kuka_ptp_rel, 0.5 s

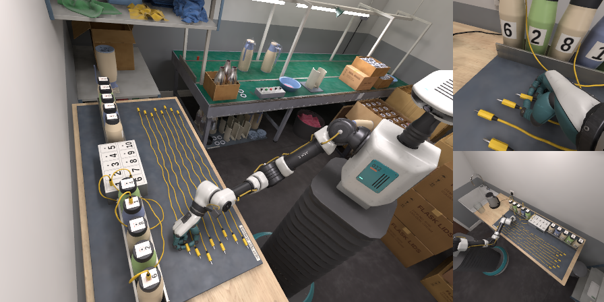R joints 23 22 79 35 -58 23, 594 -332 9, 18 46 -87, 94 -34 1, 3, tips 19 33 105, 19 57 107, 7 44 74, -10 40 66, -21 39 59. Torso joints 427. Base. Camera 874 -113 870, -62 -39 -68, -68 71 21

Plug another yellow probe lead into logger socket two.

GRIP(0.0)
SET_thumb({thumb_x 1.8, thumb_y 12.5, thumb_z -6.1})
SET_index({index_x 1.9, index_y -10.0, index_z -6.2})
SET_middle({middle_x 0.1, middle_y -0.1, middle_z -4.9})
SET_ring({ring_x 0.1, ring_y 0.0, ring_z -4.5})
SET_little({little_x 0.5, little_y 1.0, little_z -4.6})
